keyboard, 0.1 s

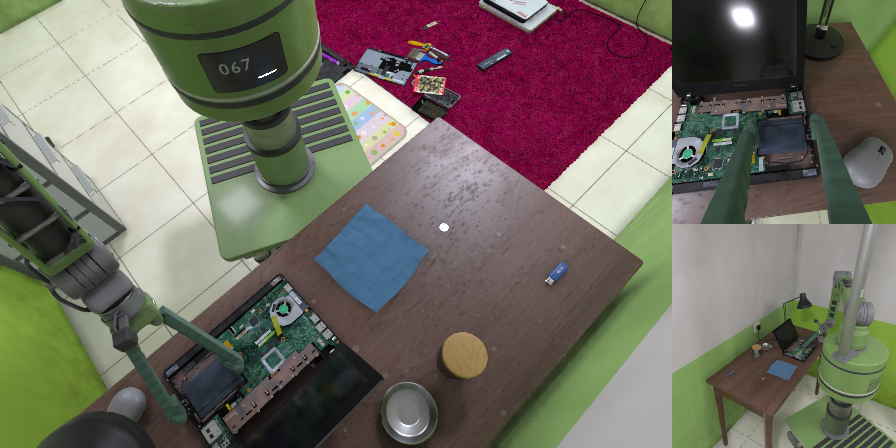R -306 764 50, 34 82 -46, -73 -8 -67, 105. Camera 803, -8 89 44, 100 9 0

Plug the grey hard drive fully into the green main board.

> r2 x40
